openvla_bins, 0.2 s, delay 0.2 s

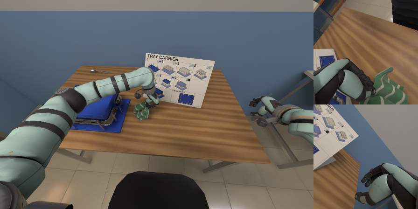R 419 19 454, 10 33 94, 24 -92 30, 24, tips 13 21 105, 18 58 105, 3 58 105. L -42 13 605, -43 52 74, -89 -36 -27, 0, tips 13 -23 104, 17 -34 102, 5 -35 103. Base. Head 4 44. Camera 582, -1 -62 -78

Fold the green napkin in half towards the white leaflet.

128 128 128 128 128 128 77 128 128 128 128 128 128 128 128 128 147 137 135 128 127 129 0 128 128 128 128 128 128 128 128 128 128 128 128 128 128
